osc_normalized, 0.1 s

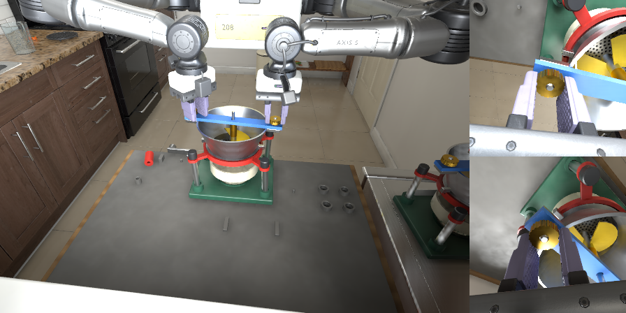R 408 -101 220, -1 0 -100, -77 63 1, 25. L 406 91 220, 0 0 -100, -1 -100 0, 25. Base. Camera 1001 64 549, -79 -9 -61, -12 99 0

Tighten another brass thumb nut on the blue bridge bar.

[0.000, 0.000, 0.000, 0.000, 0.000, -0.124, 1.00, 0.000, 0.000, 0.000, 0.000, 0.000, 0.000, 1.00, 0.000, 0.000, 0.000]
